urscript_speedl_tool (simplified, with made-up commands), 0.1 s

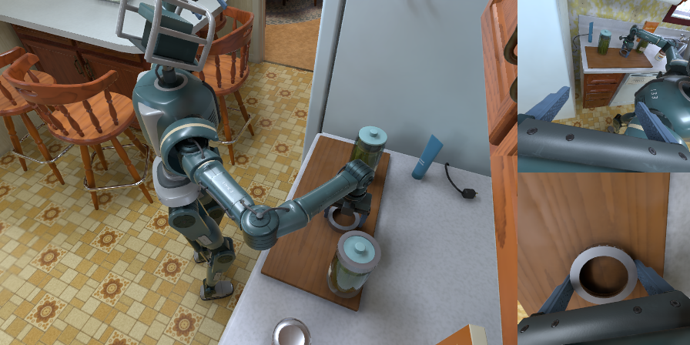R 258 830 546, 0 100 0, 94 0 -33, 95. L -171 458 1182, 61 55 -56, -67 -1 -74, 110. Base. Camera 862, 0 75 66, 100 1 0

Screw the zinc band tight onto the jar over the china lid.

right: speedl(in_tool([0.000, 0.000, -0.028, 0.00, 0.00, 0.00]), a=5)
right: rq_move(44)
left: speedl(in_tool([-0.001, 0.000, 0.035, 0.00, 0.00, 0.00]), a=5)
left: rq_move(0)
set_base([0.000, 0.000, 0.00])
